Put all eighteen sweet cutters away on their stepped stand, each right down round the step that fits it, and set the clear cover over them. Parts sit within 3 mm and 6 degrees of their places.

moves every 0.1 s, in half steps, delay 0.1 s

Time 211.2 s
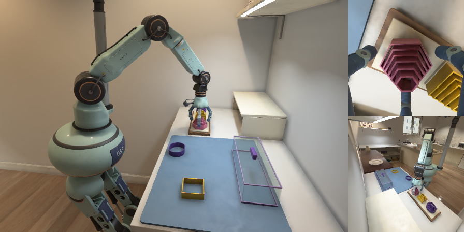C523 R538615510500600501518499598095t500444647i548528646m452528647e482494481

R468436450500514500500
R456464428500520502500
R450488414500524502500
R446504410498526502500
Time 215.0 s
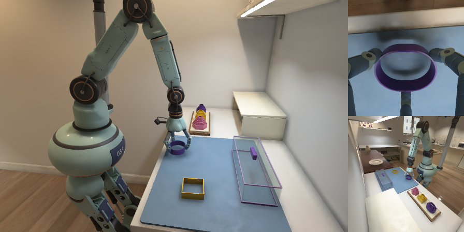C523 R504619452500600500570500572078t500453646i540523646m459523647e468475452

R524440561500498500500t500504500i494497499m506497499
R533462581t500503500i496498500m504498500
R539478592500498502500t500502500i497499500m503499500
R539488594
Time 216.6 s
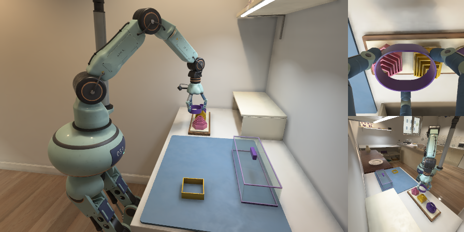C523 R534600529500600500566501575080t500452646i541524646m458523647e475491489

R540490596500498498500t500504500i495497499m505497499
R540494596500498498500t500503500i496498500m504498500
R539504594
R536518587502498498500t500504500m505497500
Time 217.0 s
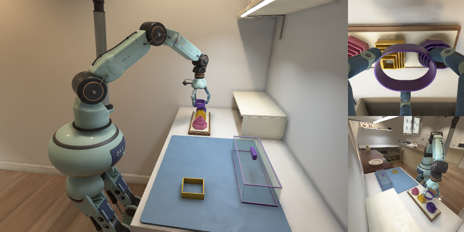C523 R542598550499600499565501576080t500451647i541524646m458524647e480506501

R526540561t500505499i494496499m507496499
R513556529i493496499m508496499
R505550507m507496499
R502536500t500504500i495497499m506497499
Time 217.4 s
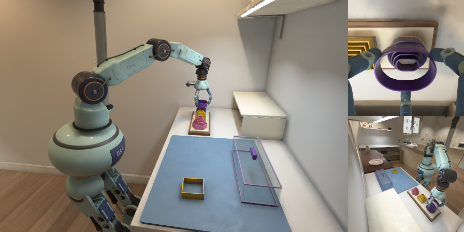C523 R546607561500600500565500576080t500451646i541523647m458523647e483520508

R500518500t500503500m505497499
Ri496498499m504498499
R500500500
Rt500505500i494497500m506497500
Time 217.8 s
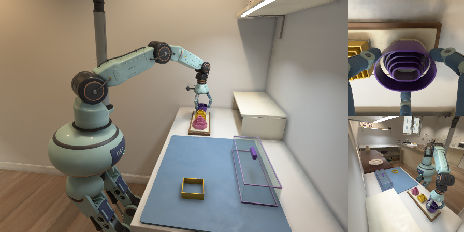C523 R546611561500600500565500576080t500451646i541523646m458524646e483521508

Rt500506500i493496500m507496500
R500502502
R499504504500500502500t500505499
R500514502t500504499i495497499m505497499
R500528500t500503499i496498499
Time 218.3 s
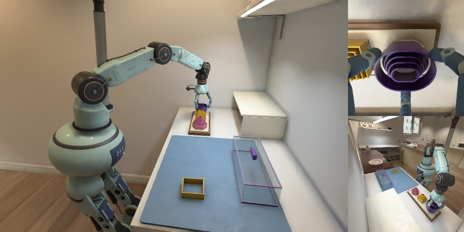C523 R546612562499600500565500576080t500451646i541523647m458524647e484522508

R500534500t500503500m504497499
R502532500
R500526500t500504500i495497500m505497500
R500520500t500506500i494496500m507496500
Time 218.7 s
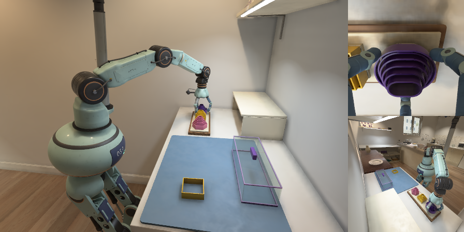C523 R546619562499600500565500576080t500451646i541523646m458523646e484526509

Ri493496499
Rm507496499
Rt500504499i494497499m506497499
Ri495498499m505497499
Rt500503500i497498500m504498500
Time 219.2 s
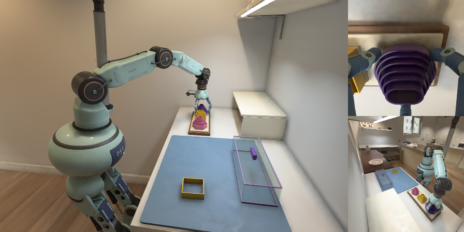C523 R546620562499600500565500576082t500450647i541524646m457524647e485527509

Rt500501500i499499500m501499500
Rt500499500i501500500m499500500
Rt500497500i502502500m497502500
Rt500495500i504503500m496503500
Rt500490500i509506500m492505500
Rt500493500
Ri505503500m496503500
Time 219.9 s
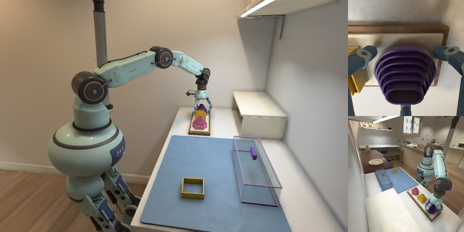C523 R546620562499600500565500576099t500442647i549528647m451528647e485527509

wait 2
R500498500
R500480500
R499458496
R496432485500502500500
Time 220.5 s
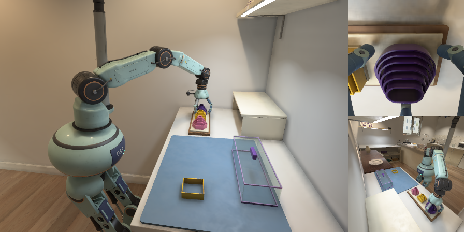C523 R546617562499600500565500576101t500441647i550529646m450529647e484524508

R493420468500504500500
R490436439500508500500
R485460412500512502500
R483484398500514502500
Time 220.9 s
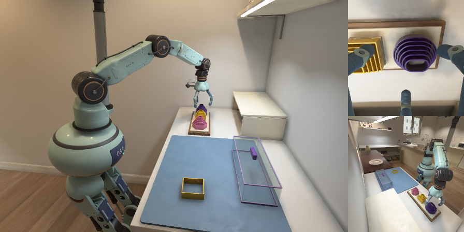C523 R545603552500600501568499573101t500441647i550529646m450529647e481506500

R482496393500514500500
R480504393498516500500
R481504395498516502500
R482504393500516502500
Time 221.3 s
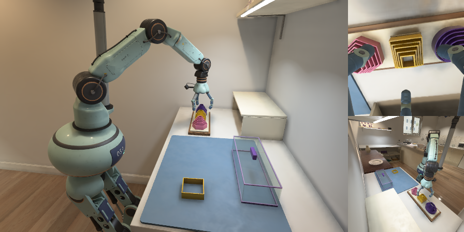C523 R541603529500600501576499565101t500441647i550529646m450529647e479493487

R482504391500518502500
R482504393498518500500
R481504395498520500500
R481504395498520502500
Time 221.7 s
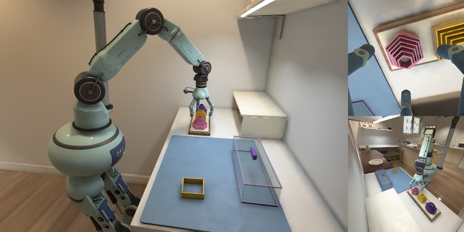C523 R537604505500600501584499555101t500441647i550529646m450529647e476485475

R481504395498520502500
R481504395498520500500
R480504393500520500500
R481504395500520502500
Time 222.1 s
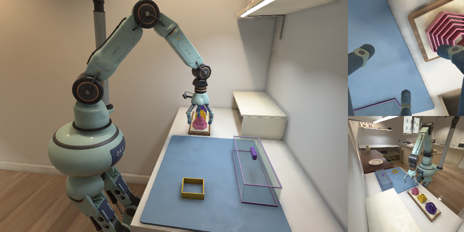C523 R534604482500600501591500541101t500441647i550529646m450529647e474480464

R483504396498520502500
R481504395498520500500
R481504395498520500500
R481504395498520500500
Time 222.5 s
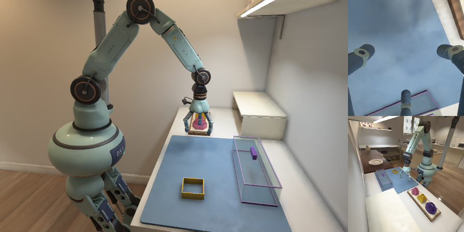C523 R531605462500600501596500529101t500441647i550529646m450529647e472478456

R481504395498518500500
R481504395498518502500
R483504396498520502500
R484504394498518500500
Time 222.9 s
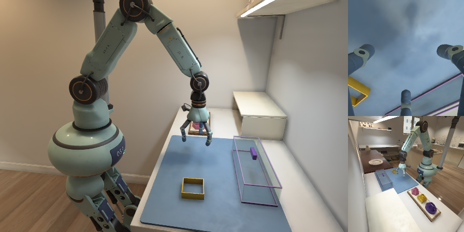C523 R526606436500600500599500513101t500441647i550529646m450529647e471478443

R482504393498518500500
R480506393498516500500
R481506395500516500500
R483506396500514500500
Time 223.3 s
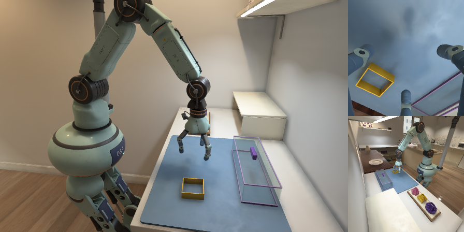C523 R522607412500600501600500500101t500441647i550529646m450529647e470479432

R483508396498514500500
R483516410498512502500
R486522427498508502500
R492526454498504500500
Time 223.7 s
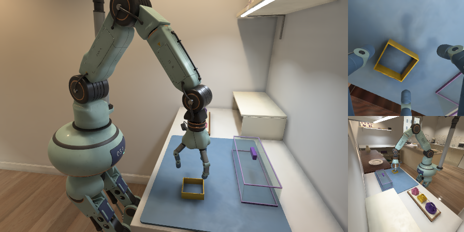C523 R519610391499600501599501490101t500441647i550529646m450529647e470484422

R498526477498502500500
R499516492498502500500
hold
R500500500
